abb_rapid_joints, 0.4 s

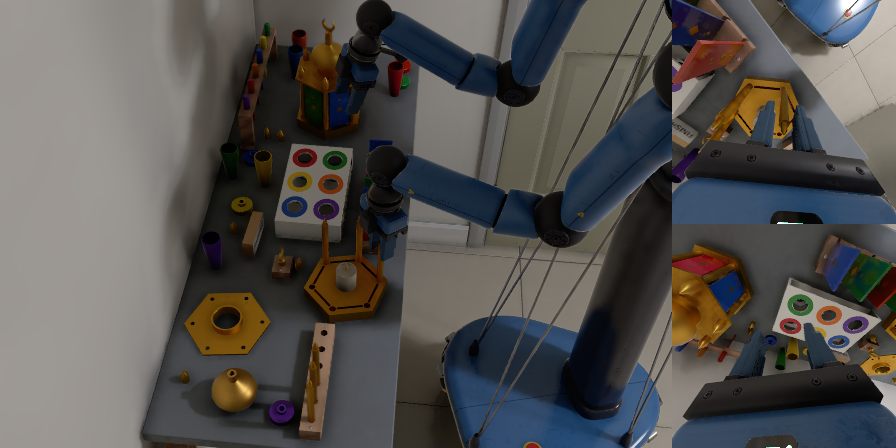R joints 23 4 112 0 -102 -36, 467 -379 213, 22 -9 -97, -21 97 -14, 54. L joints -31 14 86 0 -99 54, 460 -9 129, 0 0 -100, -39 92 0, 27. Torso joints 815. Base. Camera 724 1082 1404, -11 -67 -73, -99 16 0
T_ROB_R: MoveAbsJ [22.9,4.4,112.2,0.0,-102.5,-36.2], vmax, fine, tool0;
T_ROB_R: g_MoveTo 54.2;
T_ROB_L: MoveAbsJ [-30.6,13.6,86.0,-0.1,-99.5,53.5], vmax, fine, tool0;
T_ROB_L: g_MoveTo 27.0;
Set_torso [815.4];
Set_base [0.0,0.0,0.0];

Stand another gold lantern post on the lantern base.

T_ROB_R: MoveAbsJ [22.8,4.4,112.2,0.0,-102.5,-36.2], vmax, fine, tool0;
T_ROB_L: MoveAbsJ [-29.6,14.8,94.1,0.0,-108.6,53.0], vmax, fine, tool0;
Set_base [0.0,0.1,0.0];
